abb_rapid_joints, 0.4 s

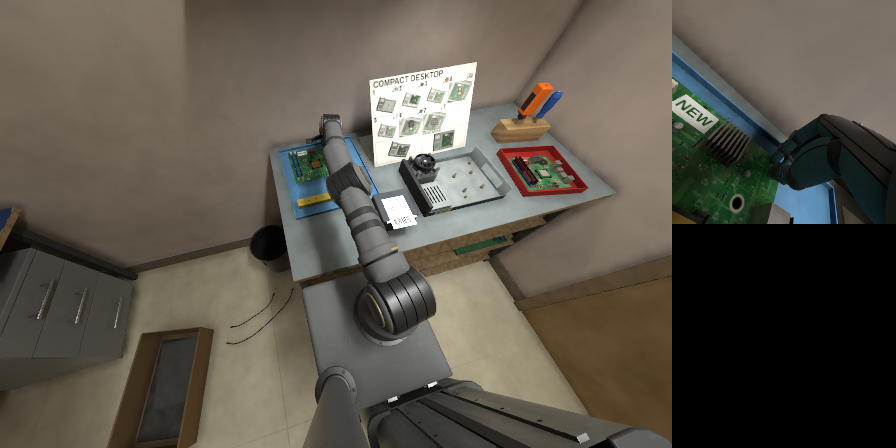R joints -8 77 -33 35 39 33 -8, 744 -21 28, 7 -1 -100, 99 -11 7, 1, tips 12 32 104, 17 47 105, 3 45 106. Torso joints 518. Base. Camera 5 140 673, 48 -14 -86, -28 -96 0
MoveAbsJ [-8.0,77.2,-33.0,34.7,38.6,32.8,-7.5], vmax, fine, tool0;
g_MoveTo 1.1;
Set_thumb [12.3,32.4,104.3];
Set_index [17.3,47.4,105.0];
Set_middle [3.1,44.9,105.9];
Set_torso [517.7];
Set_base [0.0,0.0,0.0];

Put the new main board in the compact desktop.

MoveAbsJ [-8.0,77.2,-33.0,34.6,38.6,32.8,-7.5], vmax, fine, tool0;
g_MoveTo 2.2;
Set_thumb [12.3,31.4,104.3];
Set_index [17.3,48.5,104.9];
Set_middle [3.1,45.9,105.9];
